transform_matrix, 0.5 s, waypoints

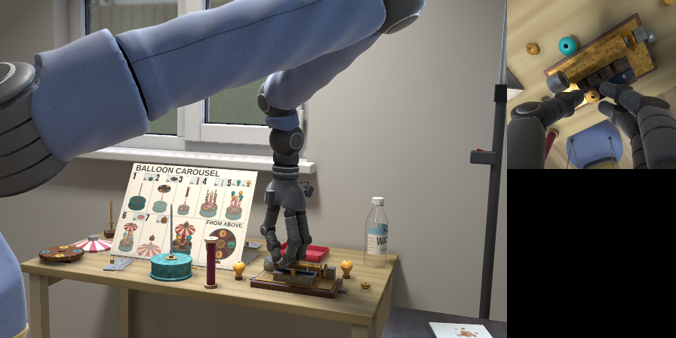R 761 -316 75, 1 1 -100, -47 -88 -1, 21, tips 0 -22 177, 15 21 178, -15 21 178. Camera -418 -803 446, 89 43 -14, 43 -90 2
matrix: 0.885 -0.466 0.007 0.761 -0.466 -0.885 0.007 -0.316 0.003 -0.010 -1.000 0.075; gripper: 0.021; thumb: 0.000 -0.022 0.177; index: 0.015 0.021 0.178; middle: -0.015 0.021 0.178

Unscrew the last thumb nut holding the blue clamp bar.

matrix: 0.131 -0.991 0.007 0.763 -0.991 -0.131 0.005 -0.317 -0.004 -0.008 -1.000 0.074; middle: -0.015 0.022 0.178
